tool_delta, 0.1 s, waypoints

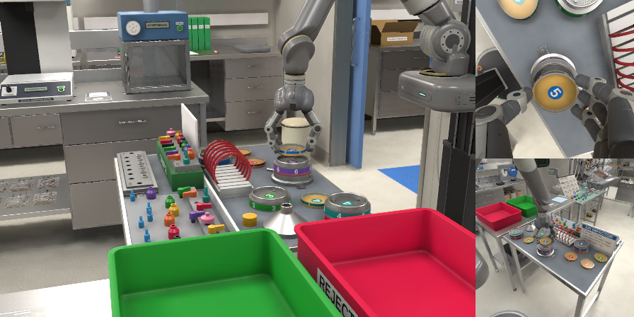R 154 429 1493, -2 100 1, -98 -2 18, 78, tips 0 -50 176, 30 42 177, 0 51 178, -30 42 178. Base. Camera 539, 0 30 95, 100 1 0

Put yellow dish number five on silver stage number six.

R504499507499501499485t500510499i500498500m500489499r500497500 B500500500
